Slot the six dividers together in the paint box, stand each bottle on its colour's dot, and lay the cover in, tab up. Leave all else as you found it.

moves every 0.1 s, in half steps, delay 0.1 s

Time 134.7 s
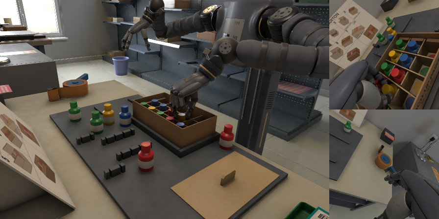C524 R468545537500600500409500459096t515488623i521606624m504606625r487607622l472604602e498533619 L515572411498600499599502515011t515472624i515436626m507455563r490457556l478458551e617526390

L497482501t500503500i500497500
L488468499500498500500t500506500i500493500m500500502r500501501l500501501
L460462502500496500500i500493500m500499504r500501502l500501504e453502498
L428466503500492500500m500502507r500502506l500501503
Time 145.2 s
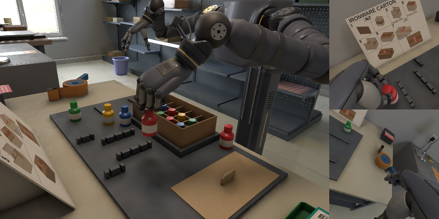C524 R468545537500600500409500459096t515488623i521606624m504606625r487607622l472604602e498533619 L494550385485595528588500547009t515471624i516438626m507456568r490460560l479460554e600525390

L515498611500540500500m500500497r500499497l500499498
L515500611501540498500
L515500611503540499500m500500497l500499498
L513500610502540501500
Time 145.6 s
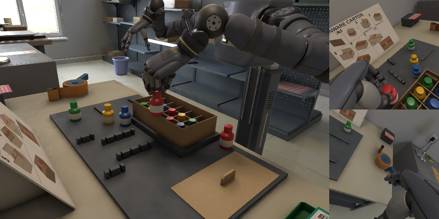C524 R468545537500600500409500459096t515488623i521606624m504606625r487607622l472604602e498533619 L497549406493595531597500523009t515471624i516438626m507456565r490459557l478459552e601527390

L513500610500538500500m500499498r499499499l500499499
L515500611500538500500
L515500611501540498500e471504504
L514502605501538498500t502488497r500498500e467506507
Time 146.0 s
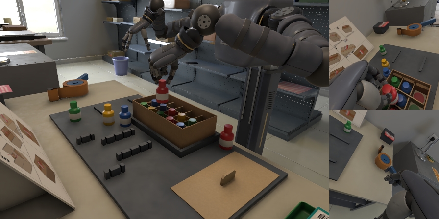C524 R468546537500600500409500459096t515488623i521606624m504606625r487607622l472604602e498533619 L501550433503595532600500490009t515471624i516438626m507455563r490458556l478458551e596529391

L510508579502528501500
L507514548502518501500
L504512522
hold
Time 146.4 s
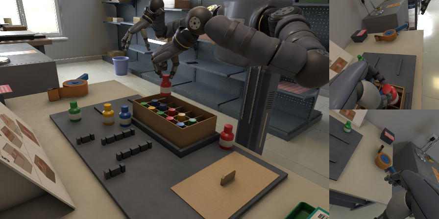C524 R468546537500600500409500459096t515488623i521606624m504606625r487607622l472604602e498533619 L503552445508595531597500476009t515471624i516438626m507455563r490457556l478458551e592531392

hold
hold
L498502499
L498508499499500504500
L500522500
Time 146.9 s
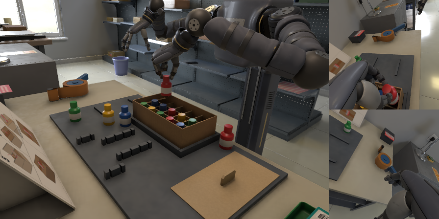C524 R468546537500600500409500459096t515488623i521606624m504606625r487607622l472604602e498533619 L502553445506595531597501476009t515471624i516438626m507455563r490457556l478458551e592531392

L500538500
L500554500
L500564500
L500564500
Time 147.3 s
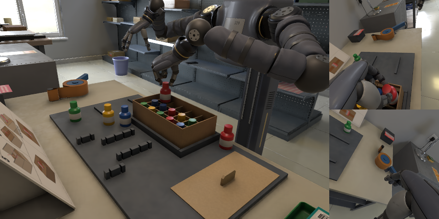C524 R468545537500600500409500459096t515488623i521606624m504606625r487607622l472604602e498533619 L502561445506595531597502476009t515471624i516438626m507455563r490457556l478458551e595535393

L500556500
L500540500
L502522501
L500508500
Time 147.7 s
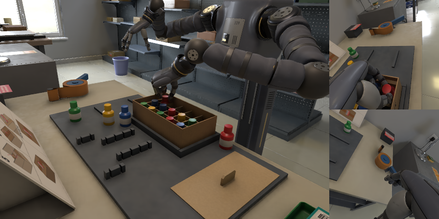C524 R468545537500600500409500459096t515488623i521606624m504606625r487607622l472604602e498533619 L502572445506595531597502476009t515471624i516438626m507455563r490457556l478458551e596539394

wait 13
Lt501491498i501508498
Lt500497499i500503499
L502500501t500501500i500499500
L500496500t500502500i500498500
L500480500t500503500i500497500
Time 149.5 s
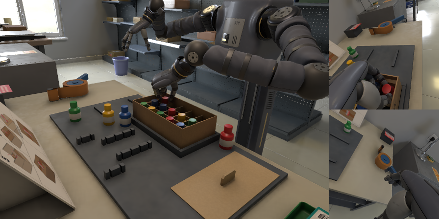C524 R468545537500600500409500459096t515488623i521606624m504606625r487607622l472604602e498533619 L502572445506595531597502476011t515472624i516437626m507455563r490457556l478458551e596539394

L493462500500498500500t500504500i500496500
L467448495498492499500t500506500i500492500m500501505r500502503l501502502
L436448491497484498500t500504500m500501506r500501503l500501503
L411466486496478499500i499496500m500500506r500502506l500502505
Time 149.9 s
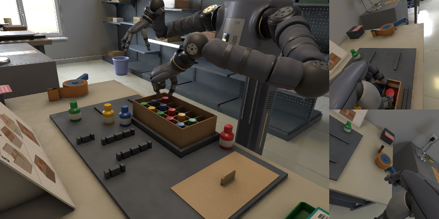C524 R469545537500600500409500459096t515488623i521606624m504606625r487607622l472604602e498533619 L496562444505595530598501482020t515478624i516429626m507456567r490458559l478460553e589536395

L397488485494476498500m500500506r500501504l500500504e417492524
L393498484494474498500m500501505l500500502e415490530
L393500484493474500500r500500502l501500502
L393500484493472500500m500500502r500500502
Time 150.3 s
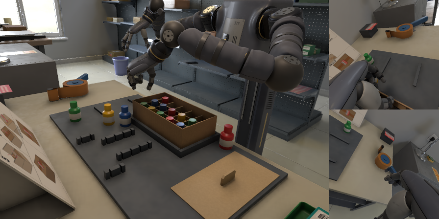C524 R468545537500600500409500459096t515488623i521606624m504606625r487607622l472604602e498533619 L473561440501596527600499500021t515479624i515428626m507457573r490459563l478460557e571534401

L393500484493472500500r500500502
L393500484493472500500r500500502l500500501
L393502484493474500500l500500501
L391500483493474500500
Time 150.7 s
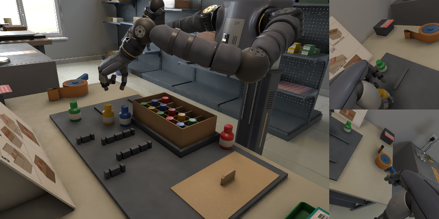C524 R468545537500600500409500459096t515488623i521606624m504606625r487607622l472604602e498533619 L453561437498597523599498517021t515479624i515428626m507457574r490459565l478460558e553530413

L394502482494474501500l500501501
L412508487494478501500
L433514489494482501500
L442516490494484501500
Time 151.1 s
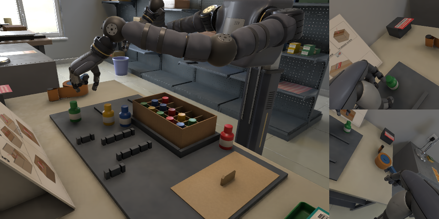C524 R468546537500600500409500459096t515488623i521606624m504606625r487607622l472604602e498533619 L433562434495598520594498533022t515479624i515428626m507456574r490459566l478461560e537523431

L458524491496488502500l501500500
L475536498496494502500
L488534497
L495516497
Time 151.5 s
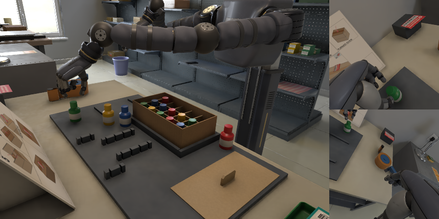C524 R468546537500600500409500459096t515488623i521606624m504606625r487607622l472604602e498533619 L425568433493598517592500539022t515479624i515428626m507456574r490459566l479461560e531520444

L499502497500498500500
hold
hold
L500502500i500502500
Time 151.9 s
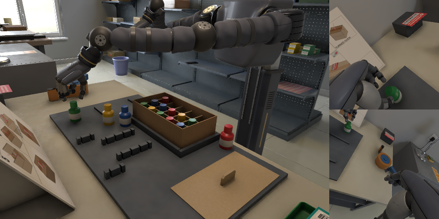C524 R468545537500600500409500459096t515488623i521606624m504606625r487607622l472604602e498533619 L425569433493598517592500540022t515479624i515428626m507456574r490459566l479461560e530519445

L500510500t500491500i500506500
L503518499t500489500
L502520501t500494500i500507499
L501518498t500497500i500506500
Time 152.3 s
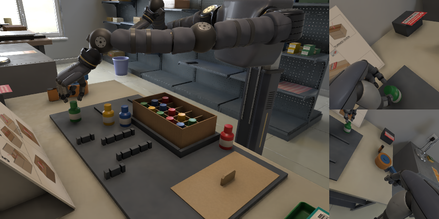C524 R468546537500600500409500459096t515488623i521606624m504606625r487607622l472604602e498533619 L425571433493598517592500540010t515470624i515433626m507456574r490459566l479461560e531521445

L500510500i500504499
Lt500494498i501506498m500500498r500500498l500500498
Lt501490497i502510497m500500497r500500497
L500500500t501490497m500500497r500500497l501500497
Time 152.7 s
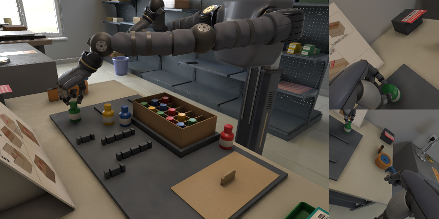C524 R468545537500600500409500459096t515488623i521606624m504606625r487607622l472604602e498533619 L425573433493598517592500540008t515469624i515436625m507456572r490459564l479461558e530521446

L500482500t501490497i502510497m500500497r500500497e504490486
L502460501i501510497m500500497r500500497l501499497e506482473
L510430499500502500500m500500497r500500497
L521408502500506500500m500500497r500500497l500500498
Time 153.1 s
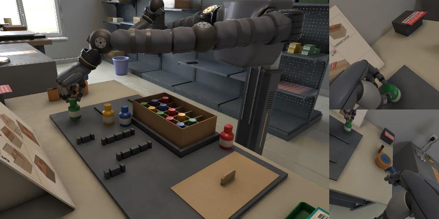C524 R468546537500600500409500459096t515488623i521606624m504606625r487607622l472604602e498533619 L425567433493598517592500540008t515469624i516436625m507456569r490459561l479460555e532518440

L542416499500510500500m500500497r500499497l500500498
L559436501500516500500
L577460501501522498500m500500497r500499498l500499498
L594476503503526499500
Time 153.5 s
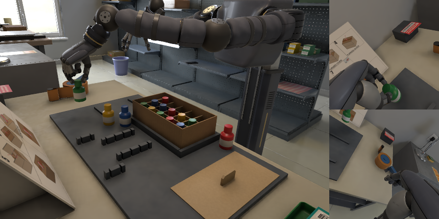C524 R468546537500600500409500459096t515488623i521606624m504606625r487607622l472604602e498533619 L437551433495598517596500529008t515469624i515436625m507456565r490459557l479460552e542517422

L606490503502528501500
L610498504500530500500m500499499r499499499l500499499
L610500504501530498500
L610500504501530498500
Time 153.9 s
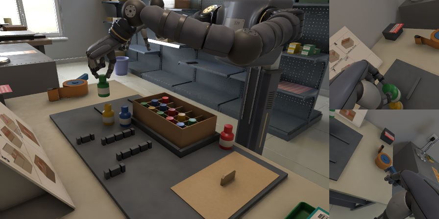C524 R468545537500600500409500459096t515488623i521606624m504606625r487607622l472604602e498533619 L457549434497599517599501512008t515469624i515436625m507456563r490458556l478459551e560523405

L610500504501530498500
L610500504501532498500
L608502504501532498500
L608500504501530498500
